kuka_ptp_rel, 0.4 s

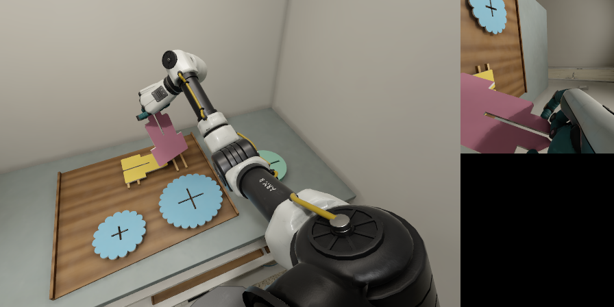R joints 53 22 67 57 -88 -105, 676 -314 244, 67 -1 -74, -2 100 -4, 26, tips 17 19 107, 16 75 107, 7 45 63, -11 43 56, -22 42 51. Torso joints 433. Base. Head -45 45. Camera 53 -65 678, 50 -50 -71, -71 -71 0

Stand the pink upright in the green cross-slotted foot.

PTP_REL {A1 0.28, A2 -0.15, A3 -0.59, A4 -0.19, A5 0.10, A6 -0.26}
GRIP(11.2)
SET_base({forward -36.5, left -27.3, turn_left -12.60})
